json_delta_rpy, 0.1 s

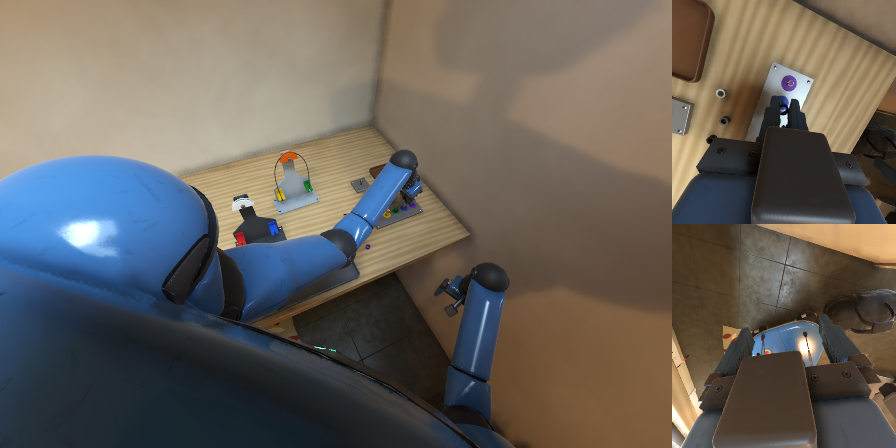R 490 -148 772, 5 1 -100, -17 -99 -2, 94. L 728 128 873, 36 -15 -92, -37 -93 0, 15. Camera 91 38 1545, 49 30 -82, 53 -85 0

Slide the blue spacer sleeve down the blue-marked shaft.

{"left": {"position": {"x": 0.0, "y": 0.0, "z": -2.0}, "grip": 0.00}}
